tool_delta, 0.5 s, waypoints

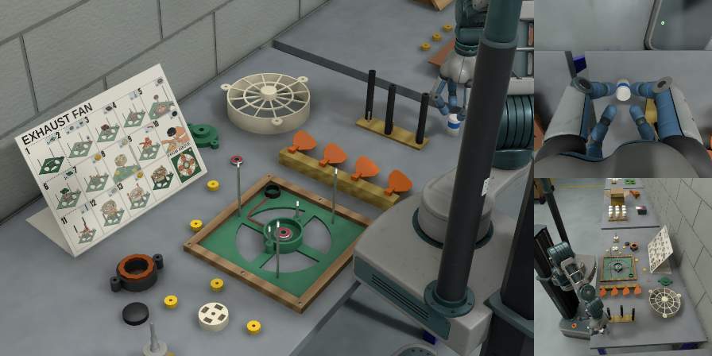R 461 1144 1701, 0 100 0, -99 0 -15, 40, tips 0 -29 157, 30 0 157, 0 30 158, -30 0 157. Base. Camera 2024, 0 63 78, 100 0 0

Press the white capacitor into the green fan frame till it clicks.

R500502516500500500501t500500500i500500500m500500499r501500500 B500500500
